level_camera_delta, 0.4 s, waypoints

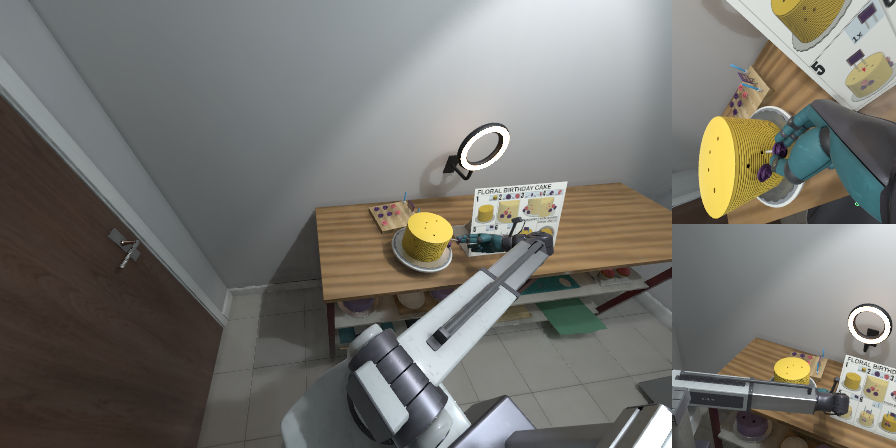R 498 677 583, -98 18 7, 18 67 72, 19, tips 15 29 122, 23 62 122, 6 65 123, -8 28 64, -17 31 57. Base. Camera 1655, 0 71 71, 100 0 0

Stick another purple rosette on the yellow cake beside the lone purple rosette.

R499498503499492498485t501509498i499496499m500494498r500500499l500500501 B500500500
